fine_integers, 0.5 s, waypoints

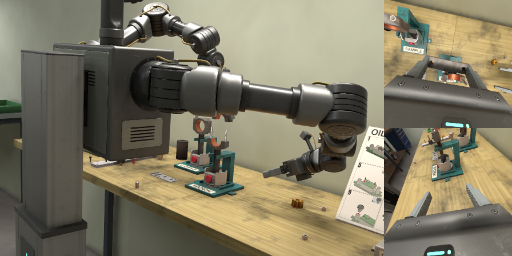R 539 -204 980, -9 89 -45, 99 10 0, 84. L 557 80 1122, 38 2 -93, 5 -100 0, 83. Base. Camera -503 -1024 1343, 63 76 -18, 77 -63 6
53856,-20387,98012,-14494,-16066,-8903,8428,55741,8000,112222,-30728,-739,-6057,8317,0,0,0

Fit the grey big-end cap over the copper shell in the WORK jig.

53813,-20347,98002,-14566,-16029,-8831,8428,46982,3776,112490,-30627,-1448,-5876,7326,13,0,2
